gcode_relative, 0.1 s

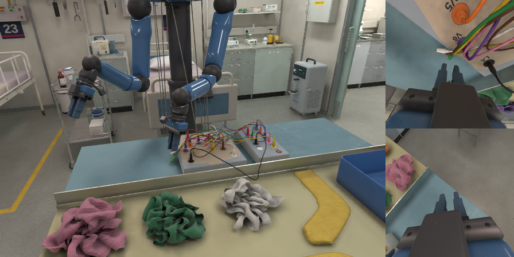R 432 -530 254, 45 -40 -80, -66 -75 0, 21. L 493 -146 79, 14 -24 -96, 86 50 0, 17. Base. Camera 1483 -239 630, -89 17 -42, 20 98 -3

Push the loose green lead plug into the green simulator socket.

T2 G91 G1 X1.4 Y-2.8 Z-10.0 A0.5 B0.4 C0.0 S16.9
